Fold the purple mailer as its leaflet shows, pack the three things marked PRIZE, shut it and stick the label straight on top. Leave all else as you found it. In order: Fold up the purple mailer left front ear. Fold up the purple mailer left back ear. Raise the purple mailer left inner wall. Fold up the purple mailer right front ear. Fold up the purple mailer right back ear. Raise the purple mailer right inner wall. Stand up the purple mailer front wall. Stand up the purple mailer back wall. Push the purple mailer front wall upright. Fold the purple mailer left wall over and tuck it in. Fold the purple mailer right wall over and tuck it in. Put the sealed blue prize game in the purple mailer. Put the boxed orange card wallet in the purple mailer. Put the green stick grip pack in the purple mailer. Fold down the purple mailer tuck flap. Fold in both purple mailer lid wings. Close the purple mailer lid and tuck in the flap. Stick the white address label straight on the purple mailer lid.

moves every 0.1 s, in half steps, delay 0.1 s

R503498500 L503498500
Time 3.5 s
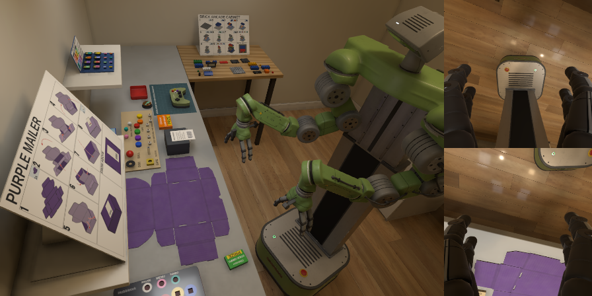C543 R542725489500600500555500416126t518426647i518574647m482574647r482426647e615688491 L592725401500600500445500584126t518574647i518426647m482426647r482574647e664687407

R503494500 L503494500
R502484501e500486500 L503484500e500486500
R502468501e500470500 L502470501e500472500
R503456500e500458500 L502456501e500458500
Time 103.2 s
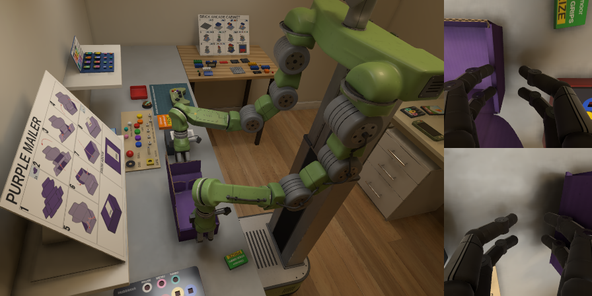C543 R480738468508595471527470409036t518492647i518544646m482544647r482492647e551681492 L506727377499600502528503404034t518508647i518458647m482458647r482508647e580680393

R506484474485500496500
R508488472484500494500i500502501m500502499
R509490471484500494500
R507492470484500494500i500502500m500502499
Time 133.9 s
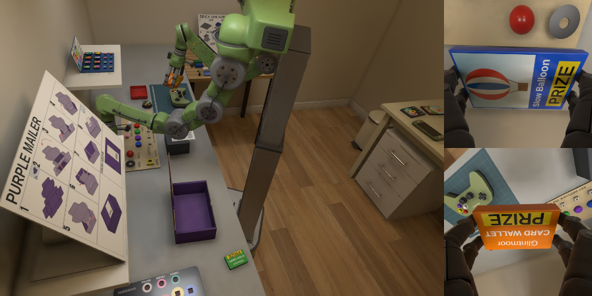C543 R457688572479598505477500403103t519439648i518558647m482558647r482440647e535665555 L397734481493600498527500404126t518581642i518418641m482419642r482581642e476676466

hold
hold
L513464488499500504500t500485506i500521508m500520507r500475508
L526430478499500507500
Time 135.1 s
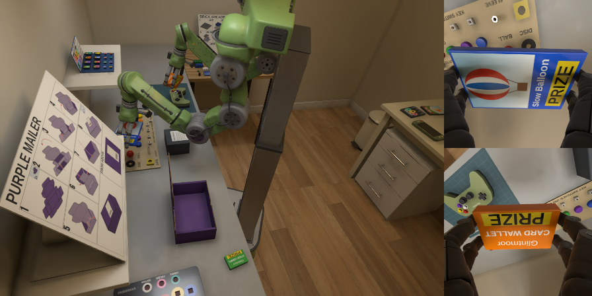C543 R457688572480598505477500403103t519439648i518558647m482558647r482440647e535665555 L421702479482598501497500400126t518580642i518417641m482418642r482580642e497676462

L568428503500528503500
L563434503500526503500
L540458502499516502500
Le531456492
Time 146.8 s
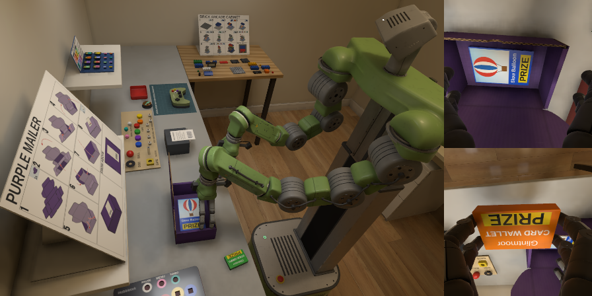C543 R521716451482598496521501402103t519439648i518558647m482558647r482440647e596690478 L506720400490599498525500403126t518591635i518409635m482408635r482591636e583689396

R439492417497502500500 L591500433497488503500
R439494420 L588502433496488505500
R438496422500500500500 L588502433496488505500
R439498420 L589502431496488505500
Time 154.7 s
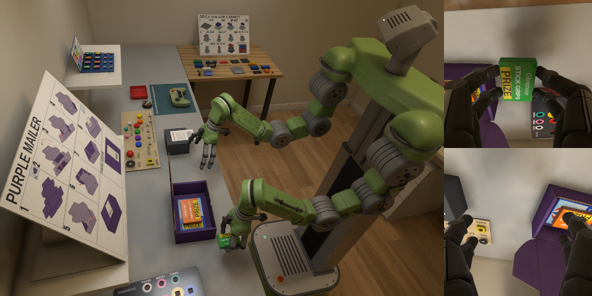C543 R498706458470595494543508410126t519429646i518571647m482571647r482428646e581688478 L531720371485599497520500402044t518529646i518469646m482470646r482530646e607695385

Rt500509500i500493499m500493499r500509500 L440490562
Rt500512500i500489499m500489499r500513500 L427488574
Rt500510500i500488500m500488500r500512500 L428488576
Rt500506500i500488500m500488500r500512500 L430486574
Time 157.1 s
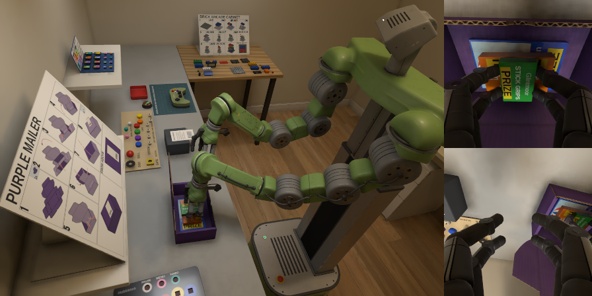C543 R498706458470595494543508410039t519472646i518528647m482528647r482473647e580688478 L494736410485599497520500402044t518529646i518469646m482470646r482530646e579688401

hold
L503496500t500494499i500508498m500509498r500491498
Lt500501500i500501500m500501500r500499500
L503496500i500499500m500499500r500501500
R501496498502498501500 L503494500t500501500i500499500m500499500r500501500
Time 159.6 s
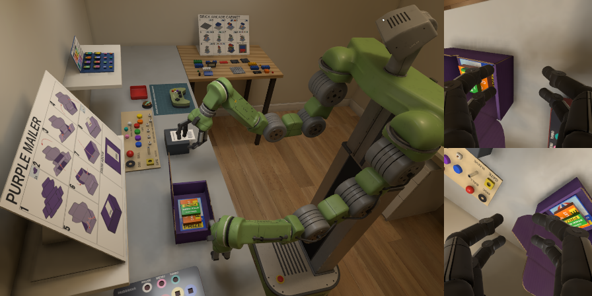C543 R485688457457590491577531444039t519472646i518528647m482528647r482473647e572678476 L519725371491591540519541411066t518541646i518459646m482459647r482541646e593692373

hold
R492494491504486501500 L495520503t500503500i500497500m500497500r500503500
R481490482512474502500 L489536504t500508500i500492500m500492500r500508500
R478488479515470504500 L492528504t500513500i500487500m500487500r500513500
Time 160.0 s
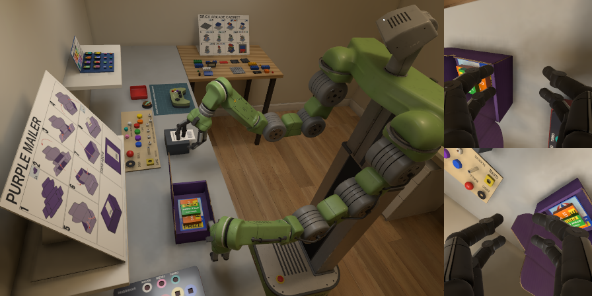C543 R484687455457590490581533451039t519472646i518528647m482528647r482473647e572677476 L518728372492591540519541411070t518543646i518457646m482457647r482543646e593693373

R478488479515470504500 L497508500t500511500i500489500m500489500r500511500
R480488478515470504500 Li500493500m500493500r500507500
R480486478515468504500
R481486479513468503500
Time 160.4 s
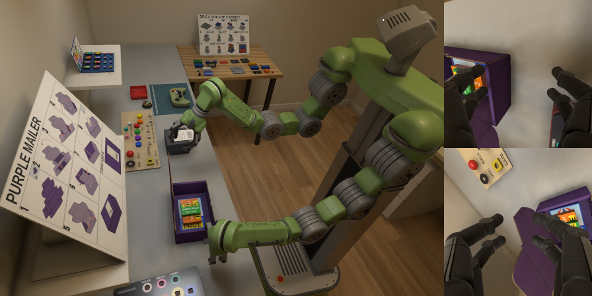C543 R478685450457590491588539475039t519472646i518528647m482528647r482473647e567673473 L517730372491591540519541411094t518555647i518445646m482445647r482555647e592694373

R480488480513470503500
R478490479515470504500
R480488478515470504500
R480486478515470504500
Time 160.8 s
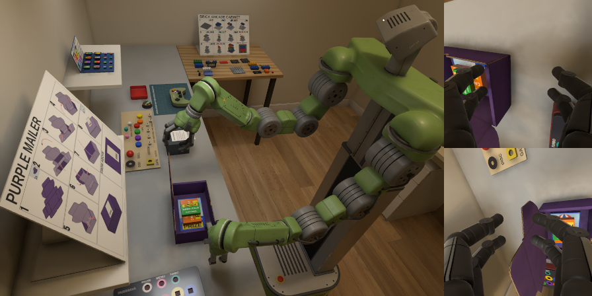C543 R473683445458590491590543501039t519472646i518528647m482528647r482473647e563668471 L517730372491591540519541411094t518555647i518445646m482445647r482555647e592694373

R481488482512472505500
R491492489507482504500
R500496497
hold
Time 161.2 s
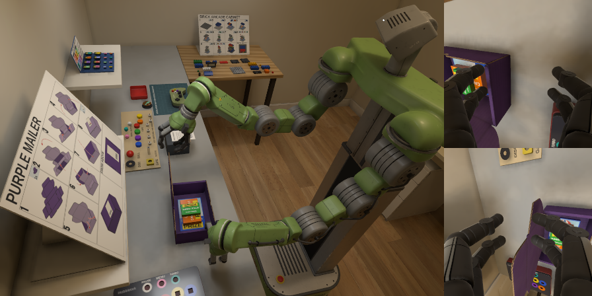C543 R470681442457590491588544519039t519472646i518528647m482528647r482473647e560664468 L517730372491591540519541411094t518555647i518445646m482445647r482555647e592694373

hold
hold
hold
R502500501
hold
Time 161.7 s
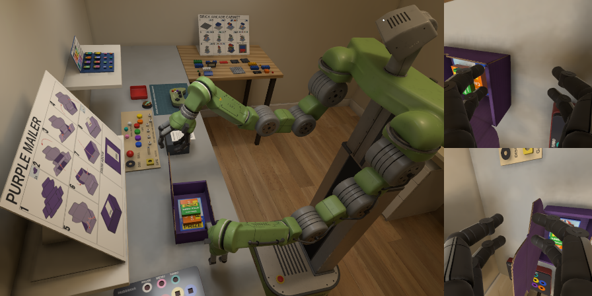C543 R470681442457590491588544519039t519472646i518528647m482528647r482473647e560664468 L517730372491591540519541411094t518555647i518445646m482445647r482555647e592694373

R502498504
hold
hold
hold
R507500480t500504500i500495500m500495500r500505500 L500508503
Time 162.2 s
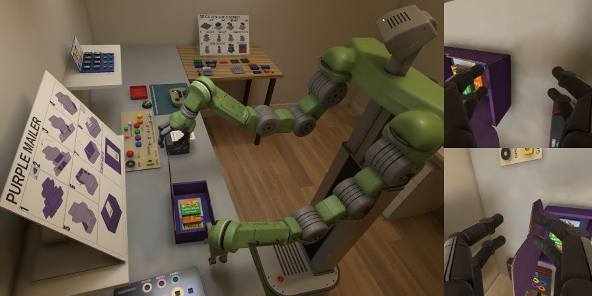C543 R470681442457590491588544519039t519472646i518528647m482528647r482473647e560664468 L517730372491591540519541411094t518555647i518445646m482445647r482555647e592694373

R513500456 L496516505
R517498439t500504500i500495500m500495500r500505500 L497514503
R519496427t500504500i500495500m500495500r500505500 L502508501
R522498421t500504500i500495500m500495500r500505500 L503508500
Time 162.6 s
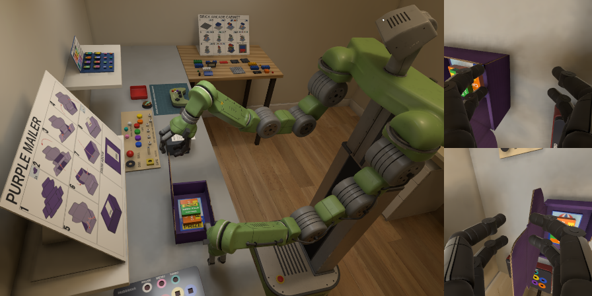C543 R471681434457590491588544519031t519476646i518523647m482523647r482477647e561664464 L517733372492591540519541411094t518555647i518445646m482445647r482555647e592695373

R522498421t500504500i500495500m500495500r500505500 L503508500
R519500422t500504500i500495500m500495500r500505500 L503508500
R521498429t500504500i500495500m500495500r500505500 L503506503
R536502460t500504500i500495500m500495500r500505500 Li500502501
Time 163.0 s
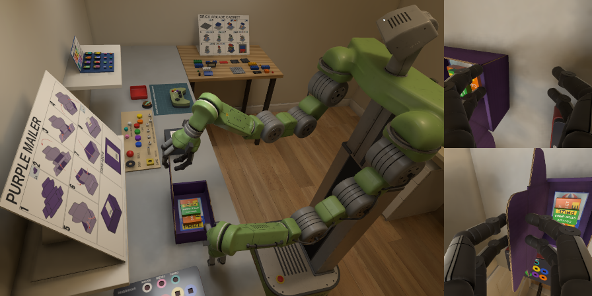C543 R475681416457590491588544519020t519482646i518518647m482517647r482483647e561662455 L517734372491591540518541411097t518555647i518443646m482443646r482555647e592696373

R552506497497500503500t500504500i500495500m500495500r500505500 Lm500503500
R558506515498500506500t500504500i500495500m500494500r500506500 Li500503501
R555508518498500509500t500504501i500495500m500494500r500501500 Li500504501m500504501
R552514515496500517500t500504501i500495500m500494500 Li500504501m500504501
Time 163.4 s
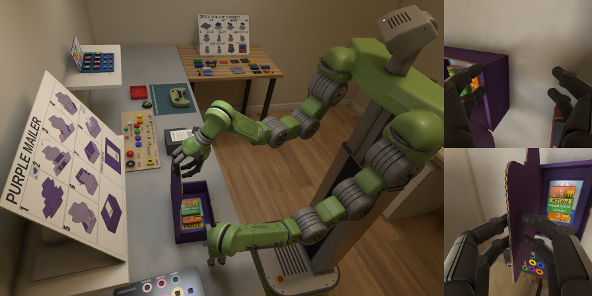C543 R485682412455589490587546518009t519486646i518512647m482511647r482487647e568667454 L517734372491591541518542411097t518555647i518442646m482442646r482555647e592696373

R549518513494500526500t500501500i500495500m500494500 Li500504501m500504501
R549520513493500530500t500505498i500495498m500495498r500507498 Li500504501m500504501
R548520511494500532500t500513493i500484491m500484491r500520491
R541522511493500533500t500521489i500475484m500475483r500530484 Li500505501m500505501
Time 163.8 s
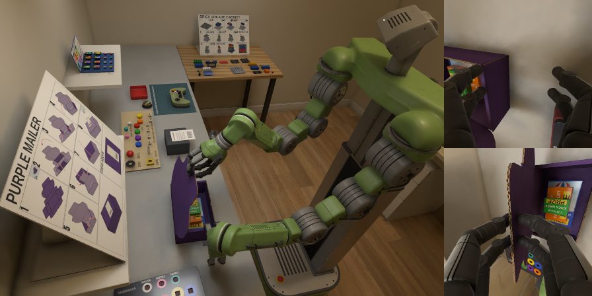C543 R496685414439578486577562516002t519488647i518506646m482505647r482488647e583682460 L517734372491591541518542411096t518555647i518443646m482443646r482555647e592696373

R535524508492500535500t500522488i500473482m500472481r500532481
R532526506493500536500t500521489m500473482
R529526506493500536500 Lm500505501
R522524505492500538500i500474484m500474483
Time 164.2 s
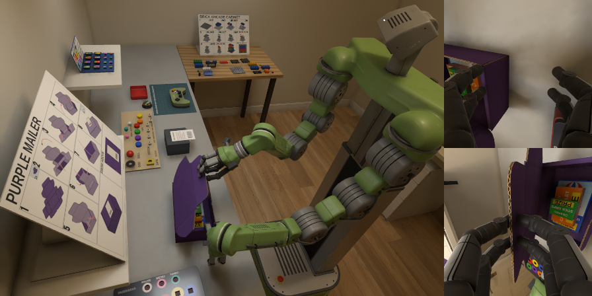C543 R503690416421559483558581512000t519491646i518504645m482503645r482490646e599696470 L517733372491591541518542411096t518555647i518444647m482443646r482555647e592696373

R515522504492500538500 Lm500506501
R510522503492498538500
R506524502492498538500 Li500505501
R502524501492500538500
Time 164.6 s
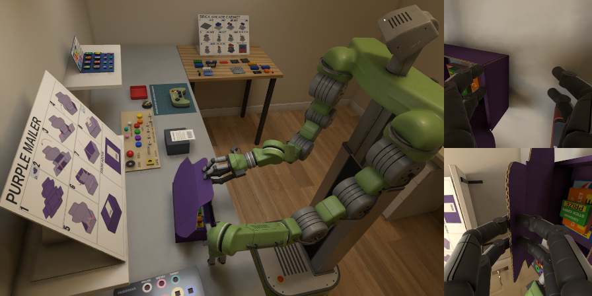C543 R507693417408535480534594507000t519491646i518504645m482503645r482490646e611706480 L517733372491591541518542411096t518555647i518444647m482444647r482555647e592696373

R497526500492500538500
R493528499492500538500
R490532499492500538500
R486538498492500538500
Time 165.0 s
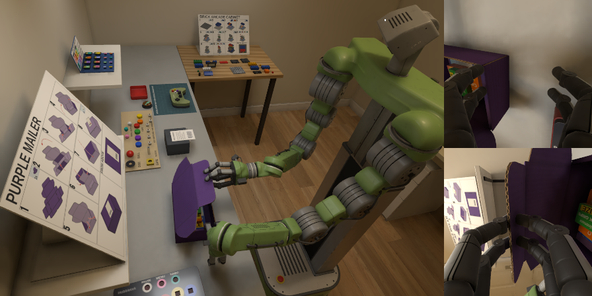C543 R507696417402507479507600501000t519490646i518503644m482503645r482490646e617711487 L517733372491591541519542411095t518555647i518444647m482444647r482555647e592696373

R483540496493500533500 Lm500506500
R487530497496498520500i500476485m500475484r500531481
hold
R496508499
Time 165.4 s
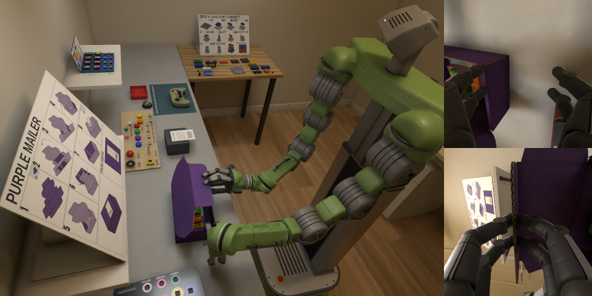C543 R505701417404483479483599496000t519491646i518504645m482503645r482491646e617715487 L517733373491591541519542411095t518555647i518444647m482445646r482555647e592695373

Lm500505501
R497508500t500516492i500480489m500480489r500524488
R496516499t500506498i500493497m500493497r500509497
R494522498t500499500i500501500m500501500r500499500
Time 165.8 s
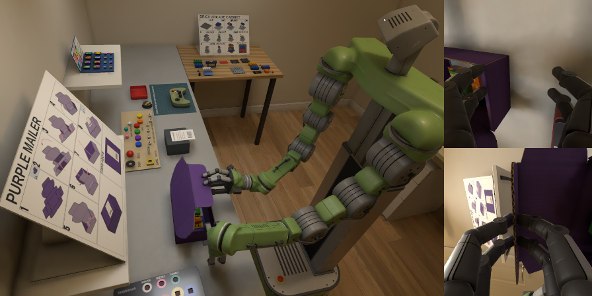C543 R505701417404482479483598496000t519491646i518504645m482504645r482491646e617715487 L517733373491591541519542411095t518555647i518444647m482445646r482555647e592696373

R491526498t500499500
R491526498t500499499i500501499m500501499r500499499 Lm500505501
R491524498t500499499i500502499m500502499r500500499
R488522498t500496499i500508500m500508500r500497499
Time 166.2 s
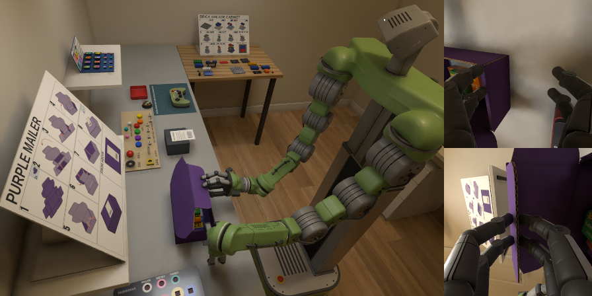C543 R504706416404482479483598496002t519487647i518505645m482505645r482487647e617715486 L517733372491591541519542411095t518555647i518444647m482445646r482555647e592696373

R487522497t500490499i500515501m500515501r500490499 Lm500505501
R487522497t500489500i500515502m500515502r500489500
R487522497t499492499r500492499
R488518498r500497500
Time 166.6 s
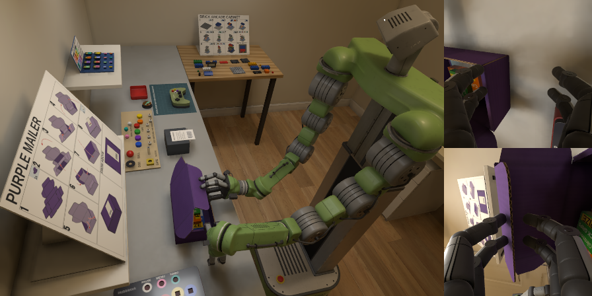C543 R502709416404482479483598496027t519475647i518518646m482517646r482475646e615715485 L517733372491591541519542411095t518555647i518444647m482444647r482555647e592696373

R491512498i500498499m500497499r500501499
R498506499t500512497i500485495m500484495r500517496 L503506500
R515488504503502490500t500518496i500479492m500479492r500524493 L503496500
R529470509505502481500t500511498i500490497m500490497r500515497 L504486498i500505501
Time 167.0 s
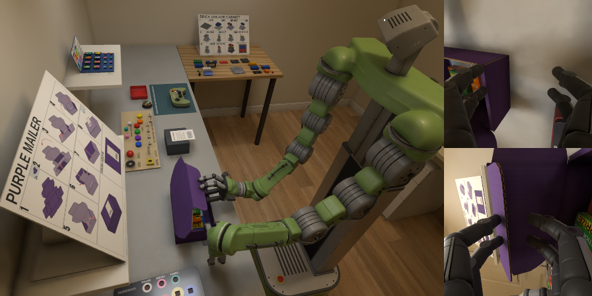C543 R501711416404482479483598496030t518472646i518517645m482516645r482472646e614715484 L517733372491591541519542411095t518555647i518444647m482445647r482555647e592696373

R526456509506500474500t500502501i500501502m500501502r500503501 L504472493
R516448506507500470500t500499502i500503503m500503503r500501502 L505462488i500499500m500499500
R506444502507500467500t500502501i500500502m500501502r500504500 L504474493i500497499m500496499
R501448498507500467500t500505499i500496499m500496499r500507498 Li500496499
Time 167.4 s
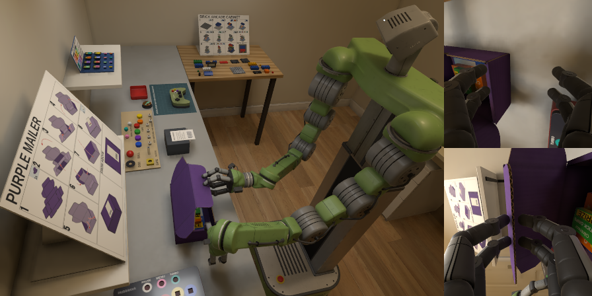C543 R506703417402501479501600500011t518481645i518509643m482508643r482482645e618713487 L517728371491591540519541411091t518555647i518448648m482449647r482555647e591693372

R500468497505500478500t500504499i500497499m500497499
Rt500493502i500516503m500516503r500491502
Rr500488503 L503498500m500499500
Rr500487503
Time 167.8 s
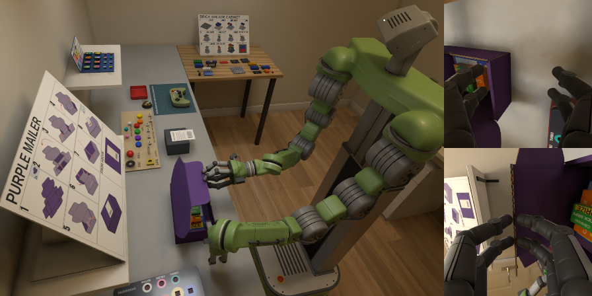C543 R506696416404517479517598503009t518484645i518509644m482508644r482485645e615709484 L517727370491591540519541411095t518555647i518445647m482445646r482555647e591693372

Rr500495501
Rr500501500
hold
R506494515502500494500 L500492500499504502500t500495500i500505500m500505500r500496500
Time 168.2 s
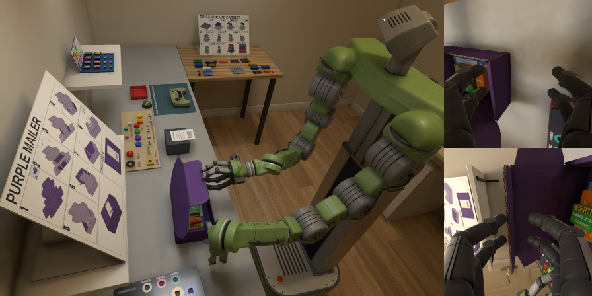C543 R506696416404517479517598503030t518477647i518523646m482522647r482474647e615709484 L517727370491591540519541411095t518555647i518445647m482444647r482555647e591693372

R513482547505500478500 L497478495498516509500t500490500i500510500m500510500r500490500
R511474574506498465500 L493464489497526516500t500489500i500512500m500512500r500488500
R492478587504496464500 L495458488496530517500t500492500i500512500m500512500r500488500
R470486592503496466500 L495460488496532517500t500495500i500512500m500512500r500488500
